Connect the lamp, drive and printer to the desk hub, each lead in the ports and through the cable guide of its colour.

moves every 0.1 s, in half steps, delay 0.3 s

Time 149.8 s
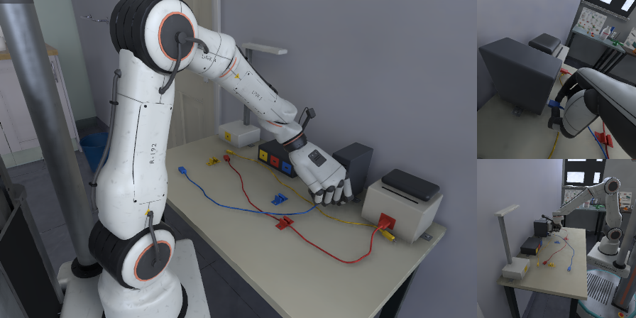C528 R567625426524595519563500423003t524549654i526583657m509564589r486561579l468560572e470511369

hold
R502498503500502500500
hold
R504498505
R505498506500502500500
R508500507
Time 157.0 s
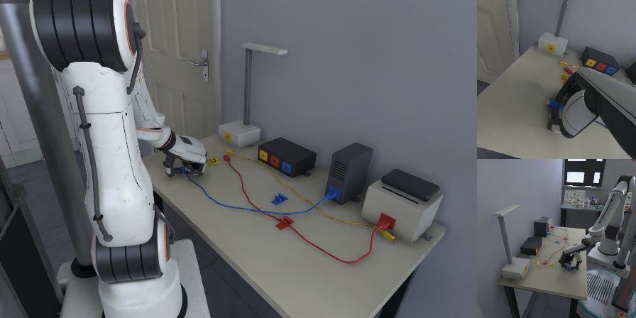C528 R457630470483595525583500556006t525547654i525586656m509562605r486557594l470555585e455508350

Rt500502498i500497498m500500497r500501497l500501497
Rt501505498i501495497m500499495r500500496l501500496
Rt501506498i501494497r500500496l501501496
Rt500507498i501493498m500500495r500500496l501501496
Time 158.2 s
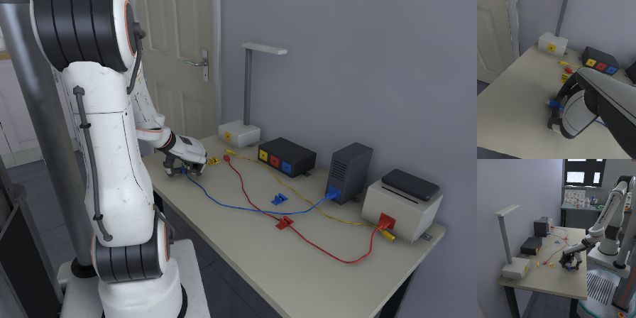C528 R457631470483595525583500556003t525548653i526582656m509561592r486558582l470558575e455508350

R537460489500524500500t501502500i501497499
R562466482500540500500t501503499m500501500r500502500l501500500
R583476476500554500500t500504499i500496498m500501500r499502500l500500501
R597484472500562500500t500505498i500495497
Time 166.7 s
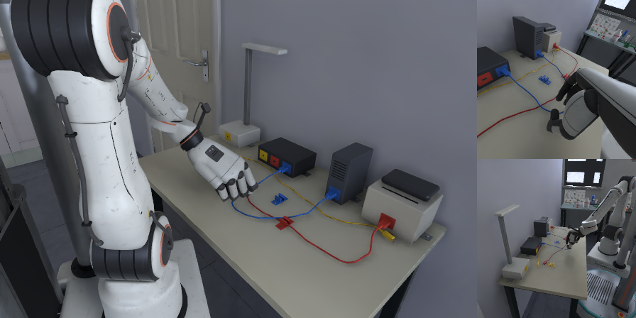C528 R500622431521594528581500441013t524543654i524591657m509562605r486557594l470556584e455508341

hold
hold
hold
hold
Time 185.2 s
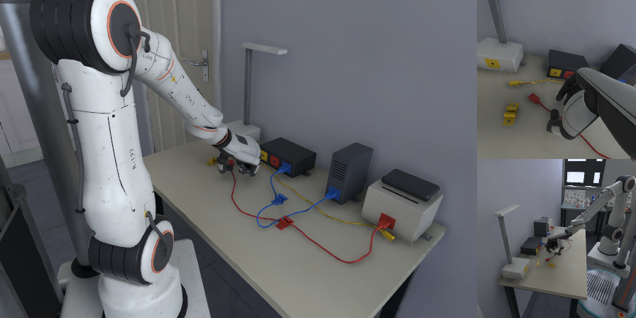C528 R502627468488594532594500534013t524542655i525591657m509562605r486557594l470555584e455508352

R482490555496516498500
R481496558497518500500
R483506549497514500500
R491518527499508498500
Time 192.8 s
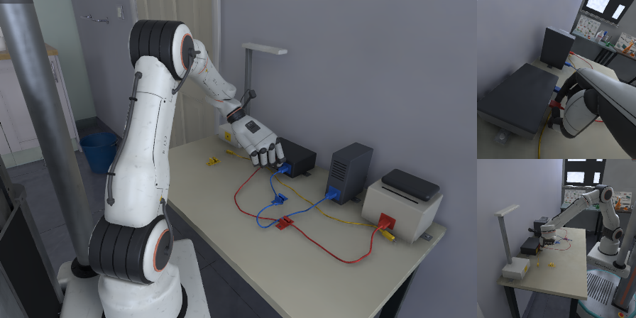C528 R530624474526595515563494422003t524549654i526582656m509564589r486561579l469559572e466521397

hold
hold
R504498505t502508497i501492496
R501498504t501500500i500499500l500500501
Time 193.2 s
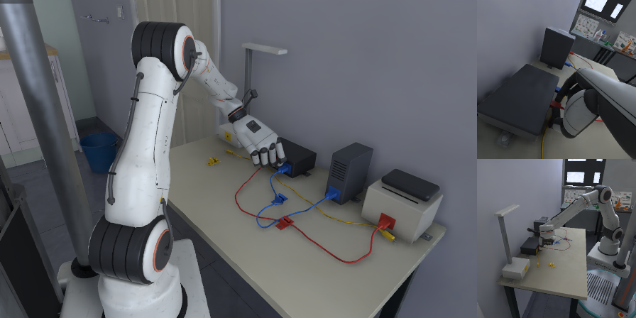C528 R531625474527595514562494422003t523549654i526582657m509564589r486561579l469559572e467522398

R498496501t500499500i500501500l500500501
R497496500t500498500i500501500l501500500
Rt500497500i500501499l501500500
Rt500497500i500502499
Rt501497500i500505499m500498506r500497504l501498503
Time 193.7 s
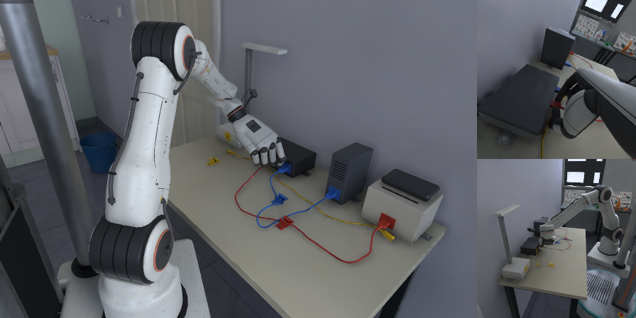C528 R531624474527595514562494422006t523548654i525585657m509564589r486562580l468559573e466522398

Ri499505499m500497510r500498504l500498504
Ri499504500m500498511r500497509l501498508
Rt501499501m500500509r500499506l501499505
R498500497i500502501m500501506
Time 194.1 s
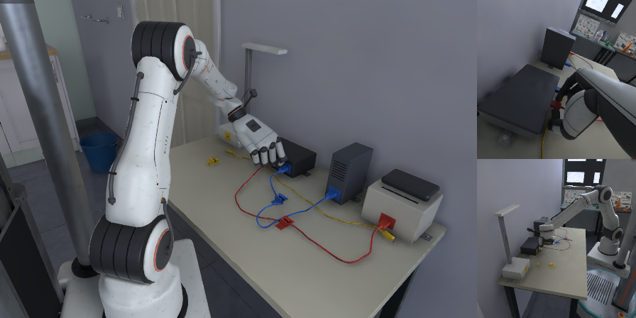C528 R530624474527595514562494422010t523545654i525588656m509562593r486560582l469558574e466522398

Rr500500503l501500502
R499500496l500500502
Rr500500503l500500502
Ri499500500m500500501r500500503l501500502
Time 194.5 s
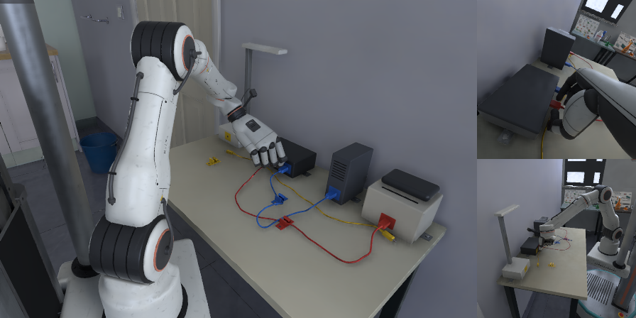C528 R530624474527595514562494422012t524543655i525591656m509562604r486558589l469556580e466522398

Ri499499500
R499492498r500499502l501499502
R498482497
R492470499501494502500i500499500
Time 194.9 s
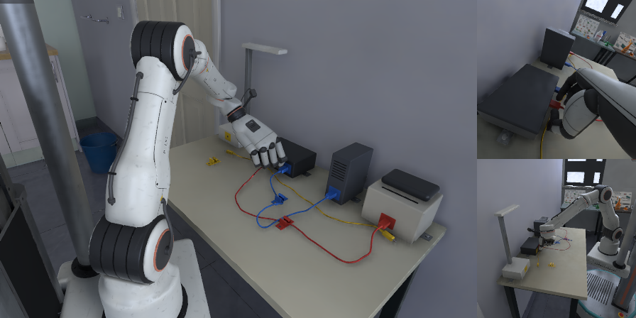C528 R530624474527595514562494422012t524543655i524591656m509562605r486558593l470556584e466521397

R485462504500480503500
R479464512500464503500
R473474521498448504500
R468488527497440502500
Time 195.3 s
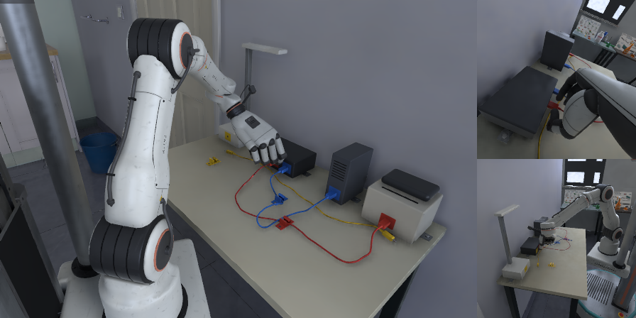C528 R528619474525596516567495426012t524543655i524591657m509562605r486557594l470555585e465519394

R466492531497436502500
R466494531498436504500
R468496530498436504500
R468500530498436504500
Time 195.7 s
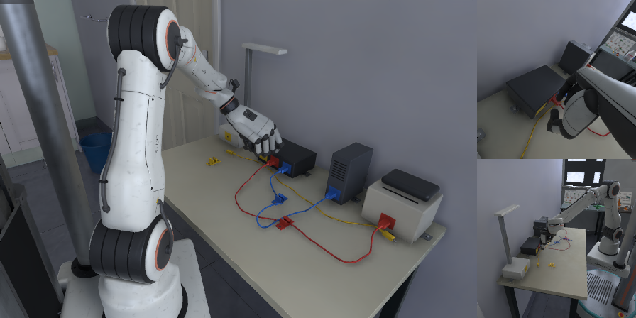C528 R521616481514597521592495461012t524543655i524591657m509562605r486557594l470555585e461514383

R467502533497436502500
R469504532497436502500
R467508533497436502500
R469510529497438502500
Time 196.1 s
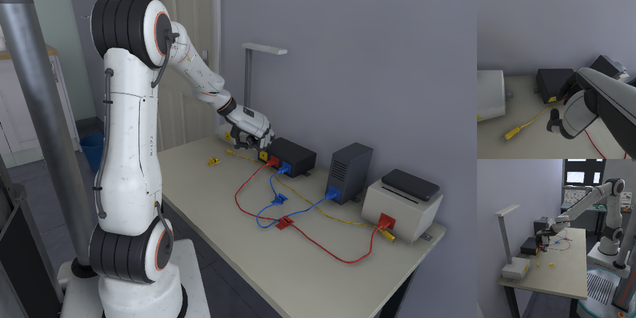C528 R514616488502598522600497508012t524543655i524591657m509562605r486557594l470555585e460511375

R472510529497442502500
R475510527500448503500
R480510523500456503500
R485506517501464502500
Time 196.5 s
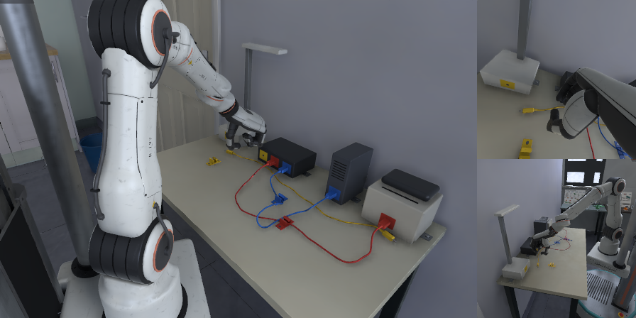C528 R506619495492598515585499552012t524543655i525591657m509562605r486557594l470555585e461511374

R489504511501476502500
R494502505501486502500
hold
hold
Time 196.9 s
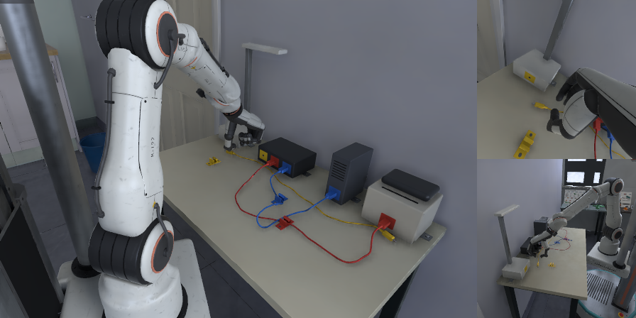C528 R502620499488599512568500573012t524543655i524591657m509562605r486557594l470555585e463511376

hold
hold
hold
hold
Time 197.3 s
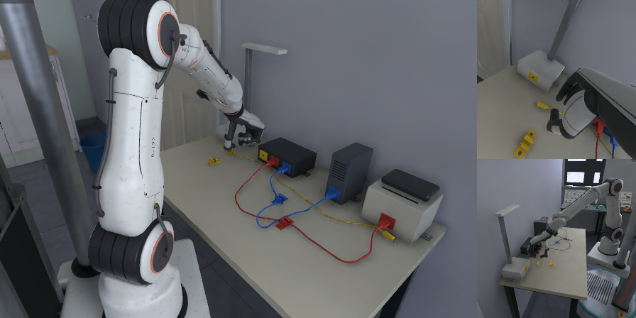C528 R502621499487598512567500575012t524543655i525591657m509562605r486557594l470555585e463512376

hold
R500498500
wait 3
R498502501501502502500t500501499i500498499r500500499l500500499
R495506504502506503500t500503499i500496499m500500498r500500497l500501498
R489512509506514505500t500501500i500499500m499500500r500500499l500501500
R483516514511518507500t500503499i500497499m500500498r500500499l501500499
R479520516513520510500t500499500i500501500m500500501r500500502l501500501
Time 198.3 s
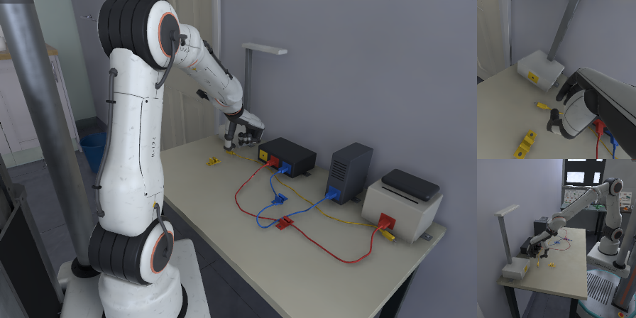C528 R502621499486598512567500574012t524543655i525590656m509562605r486557594l470555585e463512376

R484520515510520510500
R489524509508514507500i500501501r500500501l500500501
R494526502
R499524498
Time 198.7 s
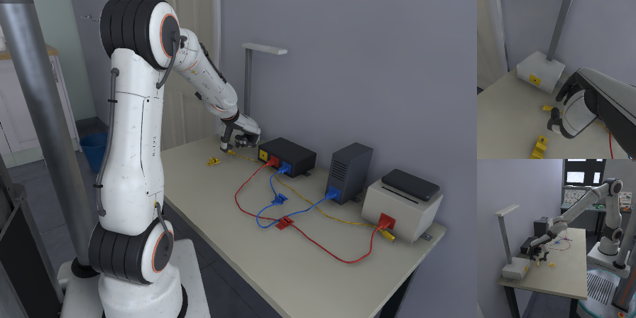C528 R498625503482596521577500564009t525545654i525588656m509562604r486557593l470556584e463513379

R500518500
hold
R500506497t500500501
hold
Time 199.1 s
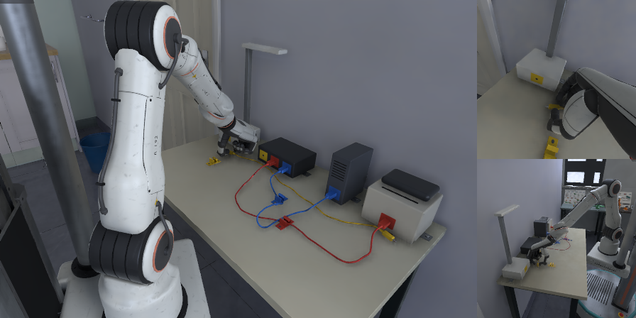C528 R497630505481595525579500561010t524544654i525589656m509562605r486557594l470556585e463514382

Ri499501501
Rt500502501i500498501
Rt500504501i500496501
hold
Rt499503500i500495500
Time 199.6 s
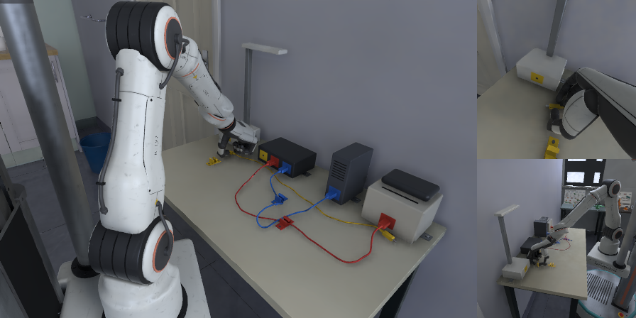C528 R497630505481595525579500561009t525545654i525588656m509562605r486557594l470556585e463514382

Rt499502500i500495500
Rt499502500
Rt499503501i500496501
Rt499499500i500499500
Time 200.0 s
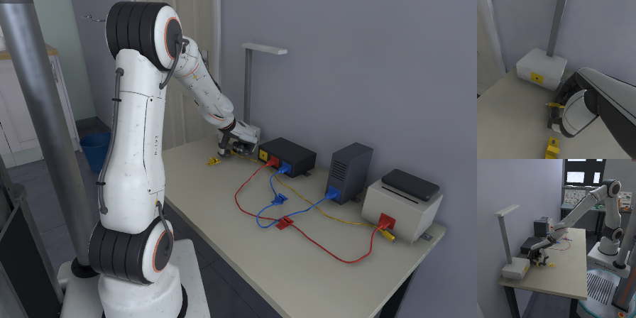C528 R497630505481595525579500561002t525549654i526582656m509562605r486557594l470556585e463514382

Rt500502499i501497498m500500498r500500497l501500498
Rt500505498i501494497m500500495r500500496l501500496
Rt500506498i501494497r500500496
Rt500507498i501494497m500500495r500500496l501501496
Ri501494498m500500496r500500496l501501496
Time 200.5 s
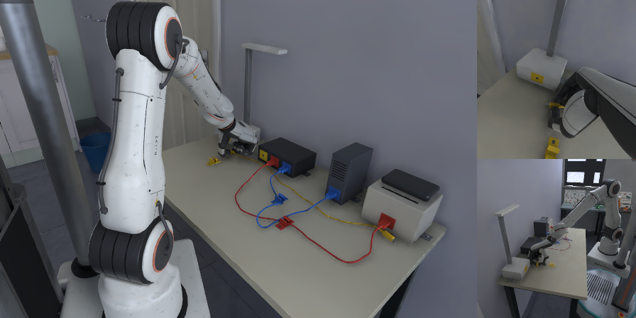C528 R497631505481595525579500561000t525549653i526580655m509562604r486557592l470556583e463514382

Rm500500496r500501496
Rm500500496r500501496l500501497
Rt500507498i501493497m500500496r500501496l500501497
Rm500500496r499501496l500501497
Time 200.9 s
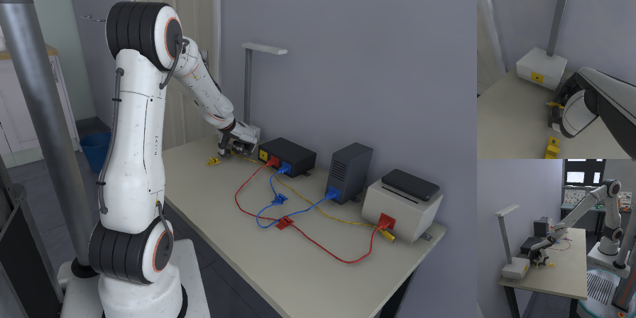C528 R497631505481595525579500561000t525550653i526579655m509562598r486557587l470557579e463514382

Rm500501496r499501497l500501497
hold
Rm500502498r500502498l500501498
hold
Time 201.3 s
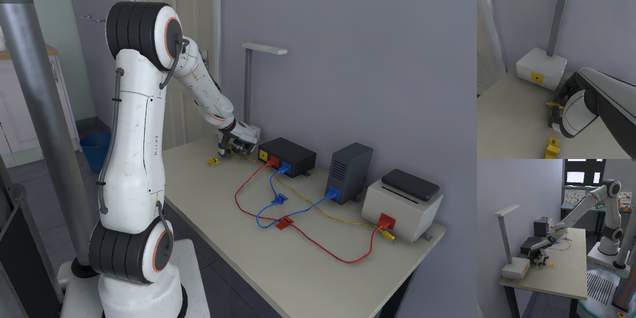C528 R497631505481595525579500561000t525550653i526579656m509562592r486558582l470558574e463514382

hold
R500490497r499502499
R496478498
R477462506500496500500t500506498i501494497
R453458514500490500500t500503499i501497498
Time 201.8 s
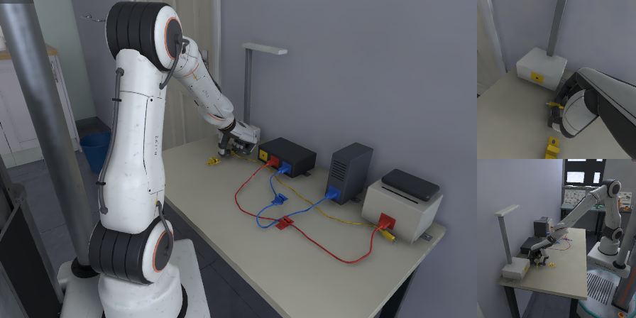C528 R497630505481595525579500561000t525551653i526579656m509564589r486560580l469559572e463514382

R417468527500484500500i500497499l500500501
R388480539500480500500i501496498
R374492540498480501500i501496498
R373492538501482502500l501500500
